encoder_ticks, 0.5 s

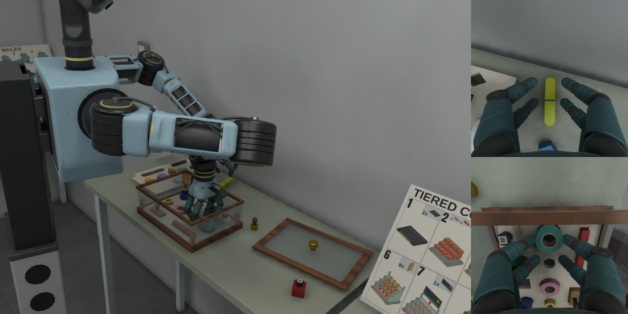R joints 87 32 -115 119 -107 68 76, 342 -79 43, 0 0 -100, -97 -25 0, 36, tips 19 -26 131, 19 26 131, -19 22 131, -19 -23 131. L joints 90 28 -118 99 -129 73 25, 537 154 70, 47 27 -84, 49 -87 0, 34, tips 19 25 131, 19 -25 131, -19 -25 131, -19 26 131. Torso joints 745. Base. Camera -111 -1037 704, 46 80 -40, 88 -48 4
3035,2407,735,3397,835,2821,2915,36,19,-26,131,19,26,131,-19,22,131,-19,-23,131,3069,2368,708,3179,581,2883,2336,34,19,25,131,19,-25,131,-19,-25,131,-19,26,131,745,0,0,2048

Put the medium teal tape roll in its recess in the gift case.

3020,2402,726,3383,819,2810,2915,22,19,-24,131,19,21,130,-19,22,130,-19,-22,130,3069,2368,708,3179,582,2883,2336,35,19,25,131,19,-26,131,-19,-25,131,-19,26,131,745,0,0,2048
